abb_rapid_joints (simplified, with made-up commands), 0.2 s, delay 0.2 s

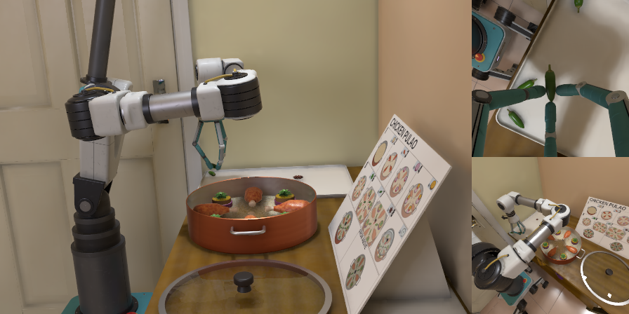R joints 109 11 -85 112 -83 93 -77, 370 99 78, 0 1 -100, 100 -1 0, 16, tips 0 -14 199, 13 8 200, -13 8 199. Torso joints 173. Base. Camera 564 -1601 549, -7 96 -25, 100 6 -7
MoveAbsJ [109.0,10.8,-85.0,112.4,-83.3,93.1,-77.3], v10, fine, tool0;
g_MoveTo 16.4;
Set_thumb [0.0,-13.9,199.4];
Set_index [13.3,7.6,199.6];
Set_middle [-12.5,7.5,199.0];
Set_torso [173.2];
Set_base [0.0,0.0,0.0];

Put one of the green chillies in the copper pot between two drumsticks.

MoveAbsJ [112.4,23.7,-84.8,116.3,-79.2,94.3,-48.6], v300, fine, tool0;
g_MoveTo 13.1;
Set_thumb [0.0,-12.3,198.9];
Set_index [11.6,6.4,199.7];
Set_middle [-11.9,6.5,198.4];
Set_base [0.0,-0.1,0.0];
